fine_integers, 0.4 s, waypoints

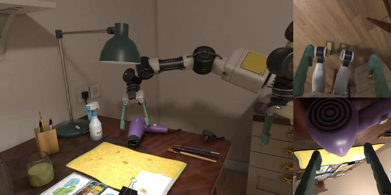R 786 -472 67, 13 66 -74, -93 34 14, 98. L 458 -28 115, -9 0 -100, 0 -100 0, 124. Camera 946 408 441, -23 -94 -27, -97 25 -4
78598,-47216,6695,-13974,21086,6978,9838,45754,-2778,11496,31376,36,-1400,12400

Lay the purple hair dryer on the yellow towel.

78917,-45906,3403,-14206,21221,7154,7533,45766,-2748,11493,31373,41,-1408,12400
